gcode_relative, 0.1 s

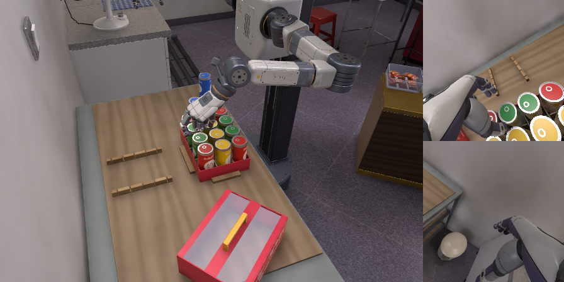R 480 -288 1133, 0 0 -100, 100 0 0, 96, tips 15 -12 123, 21 106 124, 4 106 125, -13 107 122, -28 104 102. L 498 482 1000, 1 -12 -99, -100 -7 0, 63, tips 15 -8 125, 24 -86 126, 6 -86 126, -10 -40 66, -22 -39 59. Camera 736 1254 1649, -26 -71 -66, -94 34 0

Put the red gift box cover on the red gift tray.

T2 G91 G1 X0.1 Y11.4 Z0.4 A-0.6 B-0.1 C3.8 S63.0
